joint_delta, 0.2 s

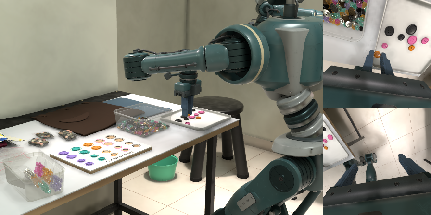R joints 108 73 -92 124 -77 100 -125, 352 -298 221, 0 0 -100, -5 -100 0, 110. L joints 78 36 -91 117 78 -87 89, 375 104 62, 0 0 -100, 15 -99 0, 19. Torso joints 306. Base. Camera -876 1332 602, 72 -63 -29, -66 -75 1

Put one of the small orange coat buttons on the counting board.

R500500500500500500500500 L492581490601487500527494 B500500500
